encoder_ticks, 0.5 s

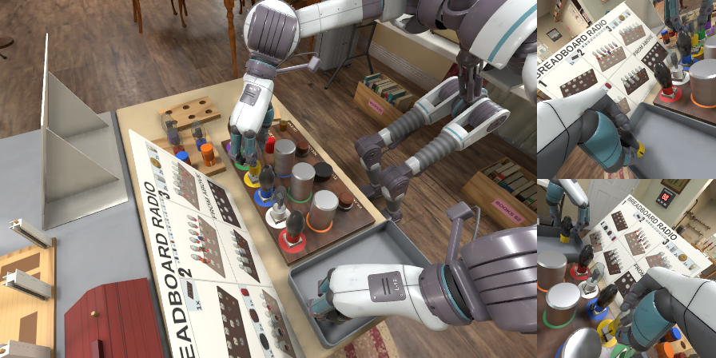R joints 113 12 -65 89 58 -78 27, 807 190 122, 0 0 -100, 75 66 0, 30, tips 22 31 153, 31 81 155, 6 81 154. L joints 75 68 -20 92 81 -75 -12, 757 552 87, 0 0 -100, -92 38 0, 29, tips 22 -32 153, 31 -81 155, 6 -82 154. Torso joints 281. Camera 921 612 562, -21 -59 -78, -95 33 1
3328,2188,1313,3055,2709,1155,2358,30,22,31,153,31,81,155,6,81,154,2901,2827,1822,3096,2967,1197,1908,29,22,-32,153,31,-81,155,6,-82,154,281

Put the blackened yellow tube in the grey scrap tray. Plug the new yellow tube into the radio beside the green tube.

3320,2188,1307,3059,2695,1158,2369,15,26,58,145,30,61,149,7,73,151,2893,2827,1822,3095,2966,1204,1906,14,26,-58,145,30,-63,149,6,-74,151,281
